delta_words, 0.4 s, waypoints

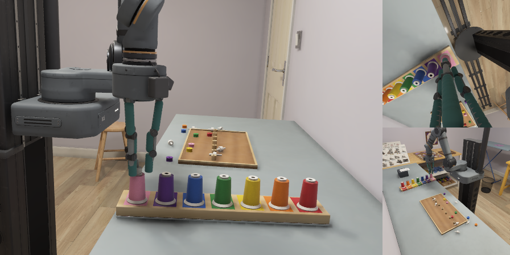R -95 235 679, 0 100 -1, -98 0 -20, 28. Base. Camera 335, 1 22 98, 100 -5 0

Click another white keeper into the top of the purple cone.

R right 1 up 17 away 2 tipaway 0 open 1 B500500500
